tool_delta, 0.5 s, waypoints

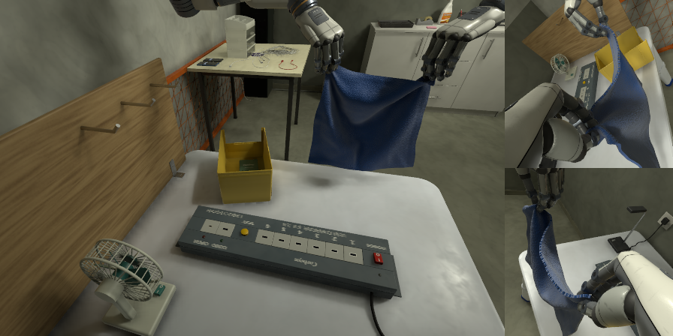R 194 192 656, 26 96 13, 46 0 -89, 0, tips 15 41 124, 23 53 126, 4 52 126, -13 47 122, -27 49 110. L 422 198 592, -10 99 -5, 97 11 21, 0, tips 17 -43 123, 21 -59 125, 4 -56 125, -13 -52 122, -27 -55 110. Camera 1259, -2 62 78, 100 3 0

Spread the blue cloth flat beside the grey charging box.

R544442514515508489500t502520491i498489495m500494497r500501500 L571538487497503509500t501487495i500512496m500504498r500500500l500500500
